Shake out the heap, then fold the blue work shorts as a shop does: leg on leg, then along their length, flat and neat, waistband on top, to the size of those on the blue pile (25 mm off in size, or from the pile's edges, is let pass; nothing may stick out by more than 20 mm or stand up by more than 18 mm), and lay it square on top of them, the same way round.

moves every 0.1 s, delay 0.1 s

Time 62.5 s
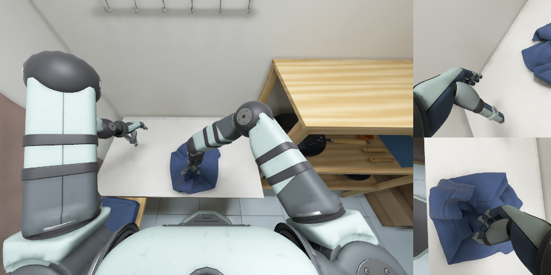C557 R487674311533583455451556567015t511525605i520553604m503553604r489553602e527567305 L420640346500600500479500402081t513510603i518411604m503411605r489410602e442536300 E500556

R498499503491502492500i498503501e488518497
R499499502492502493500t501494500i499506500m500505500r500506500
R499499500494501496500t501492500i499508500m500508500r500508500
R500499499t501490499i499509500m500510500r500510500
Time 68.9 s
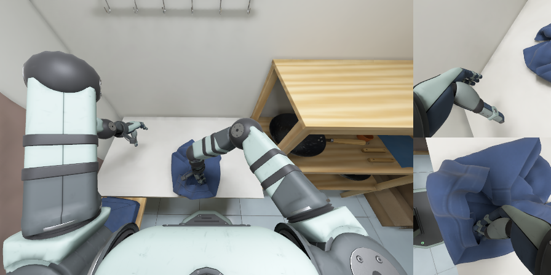C557 R492687301533573440466568565000t512545602i518541605m503538605r489538602e528581305 L420640346500600500479500402081t513510603i518411604m503411605r489410602e442536300 E500556

Rt507532476
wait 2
R502495499503501501500
R504490500505502503500
R506485500507502504500
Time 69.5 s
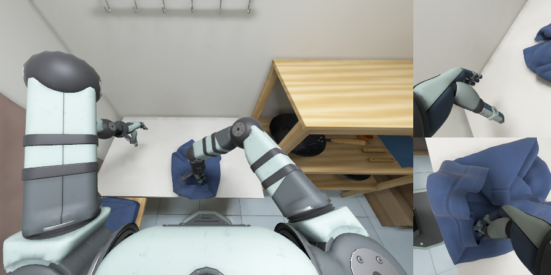C557 R492685301531576442465565567000t512546601i518541605m503538605r489538602e530579306 L420640346500600500479500402081t513510603i518411604m503411605r489410602e442536300 E500556

R507482500508502505500t507530476
R506481500509502505500
R506482500509503505500
R505484500508502504500t501496502i499498500m500500499r500502500
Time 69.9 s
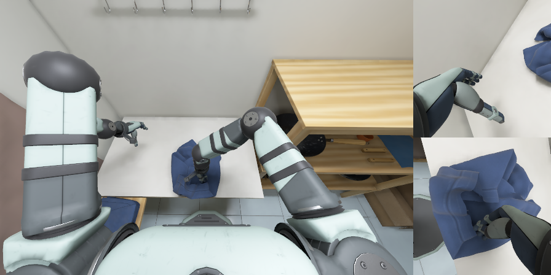C557 R494679302524583450464555575000t512546601i518541605m503538605r489538602e535573307 L420640346500600500479500402081t513510603i518411604m503411605r489410602e442536300 E500556

R504487500506502504500t501495501i500499500m500503500r500504500
R503492500504501502500t500495501r500504500
Rt500499499i500496499m500501500
Rt500501498i500494498m500500499
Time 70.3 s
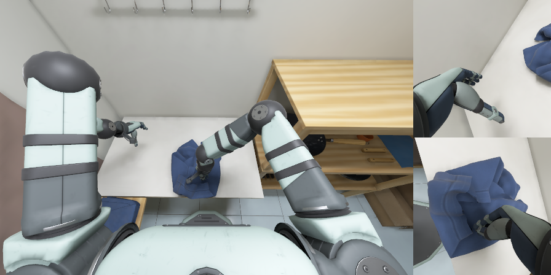C557 R495675302520588457463548580000t512543601i520543606m503539604r489542602e538568308 L420640346500600500479500402081t513510603i518411604m503411605r489410602e442536300 E500556

Rt499496500i500498499m500501500
hold
Rt498497500i500499500
R501500498501500501500
R501501497504502502500t498494501i501501500m499504501r500502500
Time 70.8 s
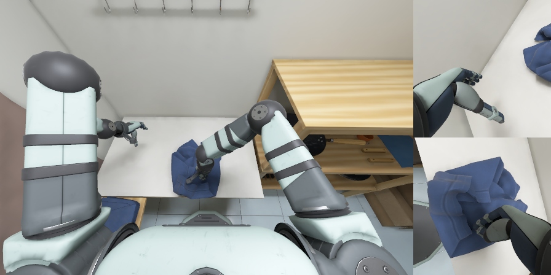C557 R495675302520588457463547580000t512541600i521543606m503539604r489542602e538568308 L420640346500600500479500402081t513510603i518411604m503411605r489410602e442536300 E500556

R502502496508504502500t497490502i501504501m499507502r500504500
R503502494511506503500t497485502i500510502m499510501r500508500
R503503493514507504500t498490502i500506502m500506501r500505500
R502503493515507504500t500492501i500506501m501506500r500506500
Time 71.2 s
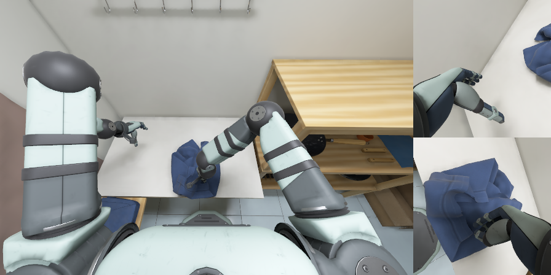C557 R496677301513594469468534589007t510529602i521550607m502548605r489548602e536569308 L420640346500600500479500402081t513510603i518411604m503411605r489410602e442536300 E500556

R502504493515507504500t501497501i499503500e486515497
R502504493516508505500t501495501i499505499m500506500r500506500e488525496
R502504492516508505500t501498501i498501499m500502500r500502500e485530495
R502504492515507505500t501496501i498504499m500504500r500504500
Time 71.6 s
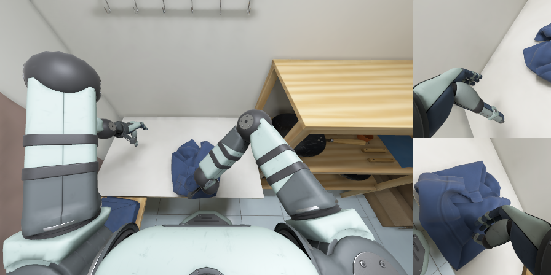C557 R496678299506599487476514596016t511525603i520554607m503553605r489554602e532574307 L420640346500600500479500402081t513510603i518411604m503411605r489410602e442536300 E500556

R502503493514507504500t501498500i499502499m500502500r500502500
R501503494511506503500t501496500i499505499m500505500r500505500
R500501496508504503500t501494501i499507499m500507500r500507500
Rt501491501i499509500m500510500r500510500
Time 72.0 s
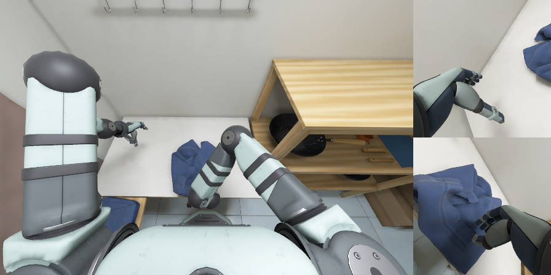C557 R496680298500600505485495599026t512520604i518559605m503558605r489559602e520587301 L420640346500600500479500402081t513510603i518411604m503411605r489410602e442536301 E500556

R501500499t501489501i500510500m500511500r500511500
Rt500489500i500510500m500511500r500510500
R501501499
R501503499
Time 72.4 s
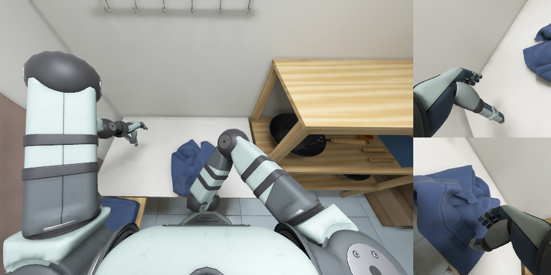C557 R496680298499600506485494599048t512509605i518570606m503570605r489570602e519587300 L420640346500600500479500402081t513510603i518411604m503411605r489410602e442536300 E500556

R501506498
R501509499
R501510499
R501511499e506511500
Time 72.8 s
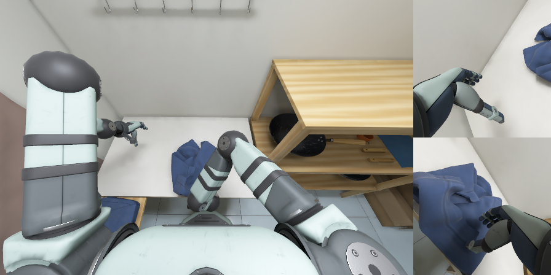C557 R496684298499600506485494599053t512507605i518572605m503572605r489572602e520590300 L420640346500600500479500402081t513510603i518411604m503411605r489410602e442536300 E500556

R501512498e509514501
R501511499e510513501
R501510499e509511500
R501509499e508509500
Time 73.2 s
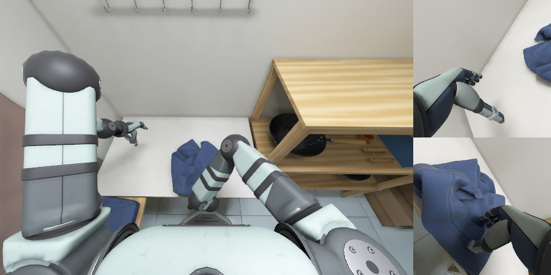C557 R496688298499600506485494599053t512507605i518572605m503572605r489572602e523595300 L420639346500600500479500402081t513510603i518411604m503411605r489410602e442536300 E500556

R501507499e508508500
hold
hold
R501501498502500500500
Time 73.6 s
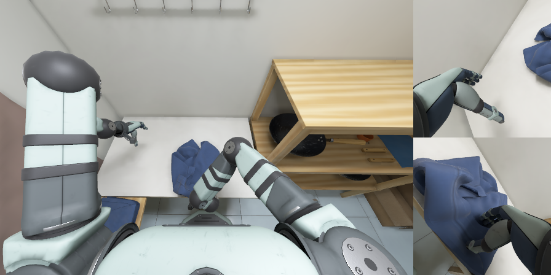C557 R496690298499600506485494599053t512507605i518572605m503572605r489572602e525597300 L420640346500600500479500402081t513510603i518411604m503411605r489410602e442536300 E500556

R501502498503500501500
R501502497504500501500t501500500
R502502498504501501500
hold
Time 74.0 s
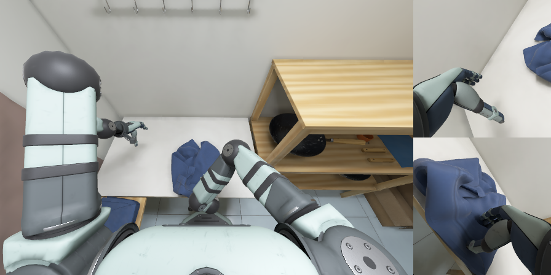C557 R496691298498599511486489598052t512507604i518572605m503572605r489572602e523600299 L420640346500600500479500402081t513510603i518411604m503411605r489410602e442536301 E500556

R501503499502500500500t501499500
hold
Rt501498500
Rt501501501i500499500m500498500r500498500
R502503498t501505500i500498500r500496500
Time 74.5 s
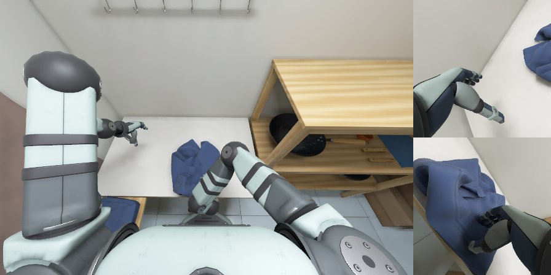C557 R496691298499599511486489598052t512507604i518572605m503572605r489572602e523601298 L420640346500600500479500402081t513510603i518411604m503411605r489410602e442536301 E500556

R502503497500500500500t502517499i500492500m501496500r500495500
R502503496t503531493i499483498m501491498r500496500
R501502497500499500500t505542484i499475494m500486497r500495500
R501501497t504532486i500478494m500485497r500493500
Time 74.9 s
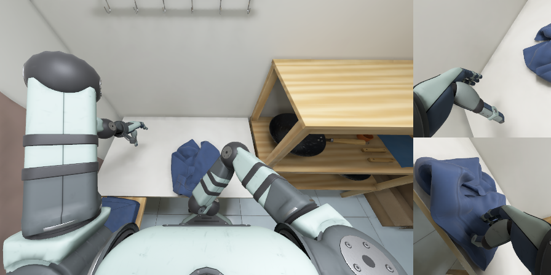C557 R496691296499599510485490598009t515536599i517555603m504562604r489566602e523601298 L420640346500600500479500402081t513510603i518411604m503411605r489410602e442536301 E500556

R501500496500499500500t501515493i500488496r500493500
R501499495499499500500t500501500i500494498m500497500r500496500
R501499495t498487506i500500501m500502501
R502500496499499500500t497477508i500505501m500504502
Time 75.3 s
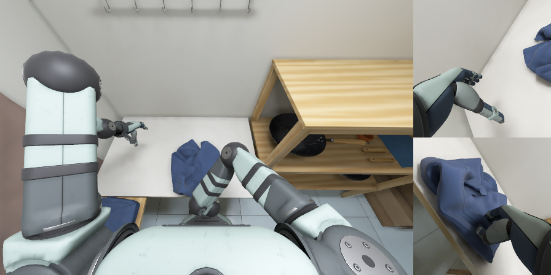C557 R496691295499600509484491598001t515541598i517553604m504555603r489560602e523601298 L420639346500600500479500402081t513510603i518411604m503411605r489410602e442536300 E500556

R502500496t498479507i500504502m500502502r500497500
R501500496499499500500t498484504i500503501
R501500495t499494503r500498500
R502500495499499500500t500499501i500497500m500497500r500497500
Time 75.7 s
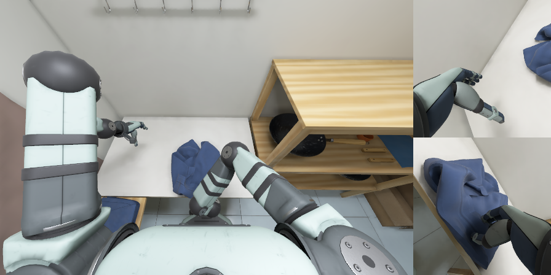C557 R497691294499600508482492598020t512524604i518558605m504557605r489557602e523601298 L420640346500600500479500402081t513510603i518411604m503411605r489410602e442536300 E500556

R502501495t501512497i500492498m500497499r500495500
R502501496499499500500t503527488i499483494m500492497r500494500
R501501496t505537478i499477490m500488495
R501500497t504528482r500497500
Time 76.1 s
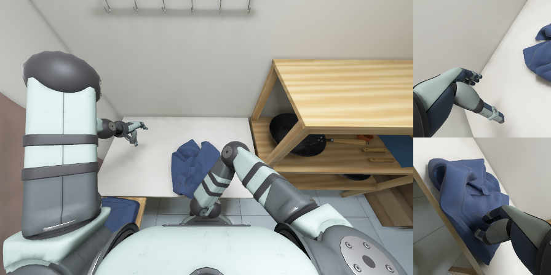C557 R497691293499600507481493598001t514538600i518551604m503552603r489552602e523600298 L420640346500600500479500402081t513510603i518411604m503411605r489410602e442536300 E500556

Rt504524485i499482492m500492497
Rt503520488i497483493r500498500
Rt503521487i495481492m501491497r500497499
Rt504524484i495479491m501489496
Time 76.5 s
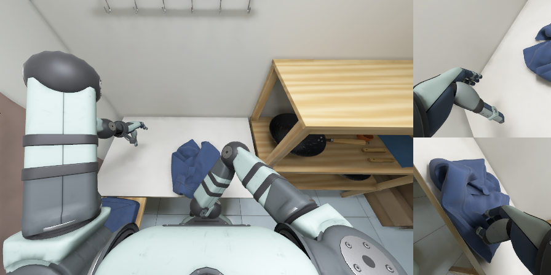C557 R497691293499600507481493598000t513540599i519552604m503552604r489550603e523601298 L420640346500600500479500402081t513510603i518411604m503411605r489410602e442536300 E500556

Rt505525483i498477490m501489496
Ri501476489m501488495r500498500
Rt506526483
hold
Rm501488495r501498500
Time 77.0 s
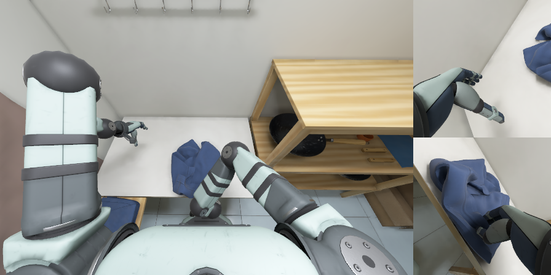C557 R497691293499600507481493598000t513541600i519552605m504552605r489548603e523601298 L420640346500600500479500402081t513510603i518411604m503411605r489410602e442536301 E500556

Rt505526482i498475488
R501499499499500500500m501487494
R502493500499499500500t505527482m500487494
R502487501498498499500
R502481501497498499500r500499500
R503478502497498499500t506527481i499474488
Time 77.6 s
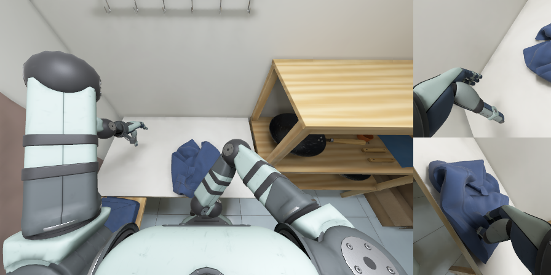C557 R497688293499600504479496598000t512541600i517552605m503552605r490547602e525596301 L420640346500600500479500402081t513510603i518411604m503411605r489410602e442536300 E500556

R503479502497498500500
R503482502498498500500
R505485503497498499500m501486494r500499500
R508487505497498499500t506528481
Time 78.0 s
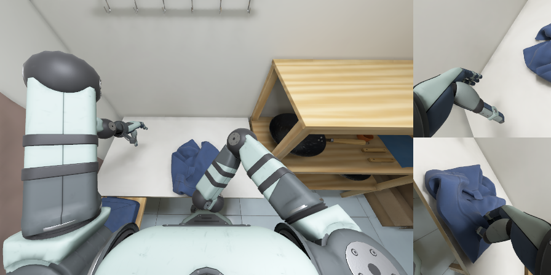C557 R498680294500600500476500597000t513541600i518552606m503551605r490546602e528587304 L420640346500600500479500402081t513510603i518411604m503411605r489410602e442536300 E500556

R512486507497498499500
R514485508496497499500t506528480i498474487
R515483510495497498500i498473487r500499500e538475511
R516482510495497498500t506529480e540475508
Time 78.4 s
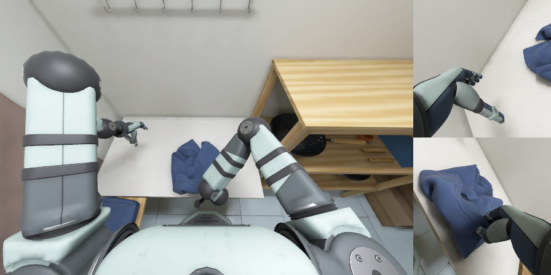C557 R503674297502600495473505596000t513541601i519552606m503551605r490545603e540578308 L420640346500600500479500402081t513510603i518411604m503411605r489410602e442536300 E500556

R515482509495497499500
R514483509495497499500
R512485508496497499500m501486493
R510488506497498499500
